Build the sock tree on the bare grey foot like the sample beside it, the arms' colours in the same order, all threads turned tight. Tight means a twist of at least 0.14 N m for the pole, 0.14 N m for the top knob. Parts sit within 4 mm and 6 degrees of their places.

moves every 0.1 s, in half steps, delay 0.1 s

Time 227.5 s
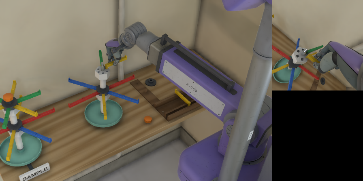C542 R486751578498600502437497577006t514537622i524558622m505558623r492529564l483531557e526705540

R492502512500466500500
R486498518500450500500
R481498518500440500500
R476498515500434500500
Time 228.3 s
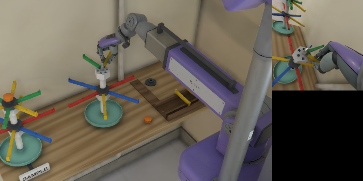C542 R478753583497600500402497518006t514537622i524558622m505558623r492529564l483531557e523705562

R482498501500456500500
R492498499500474500500
R498498499
hold
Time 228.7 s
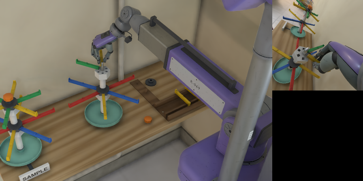C542 R474753583497600500401497486006t514537622i524558622m505558623r492529564l483531557e518705571

hold
R502498501497500501500t501516493i498493498m500490495r500500499
R502498501496500500500t500506498i499498499m500497498
Rt500499500i500501500m500501500r499500500
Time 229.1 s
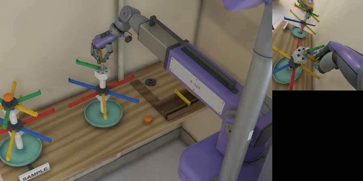C542 R474753583497600499401497486007t514537622i524558622m506558623r492529564l483531557e518705571

Rr499500500
Ri501501500m500501500r500500499
Rt500499500i500501500r500500499
R503494499502500501500t500497500i500503501m500503500
